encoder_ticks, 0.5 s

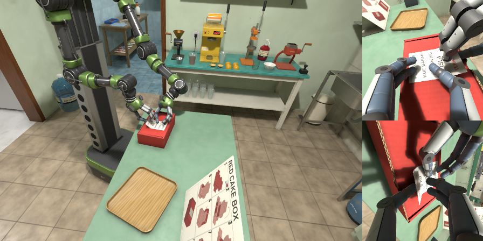R joints -4 -8 108 1 -96 -9, 510 -172 884, 68 16 -72, 70 17 70, 17, tips 0 -18 145, 12 15 146, -12 16 146. L joints -19 30 45 52 -94 -8, 566 -141 874, 19 -80 -57, -97 -8 -22, 25, tips 0 22 145, 12 -21 147, -12 -21 147. Torso joints 705. Base. Camera 1025 -855 1534, -34 72 -61, 89 45 4
1999,1956,3280,2055,954,1943,17,0,-18,145,12,15,146,-12,16,146,1831,2391,2556,2637,975,1953,25,0,22,145,12,-21,147,-12,-21,147,705,0,0,2048

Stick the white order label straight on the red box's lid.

2002,1958,3279,2055,953,1941,17,0,-19,145,12,15,146,-12,16,146,1829,2392,2544,2630,985,1950,32,0,28,147,12,-21,146,-12,-21,146,705,0,0,2048
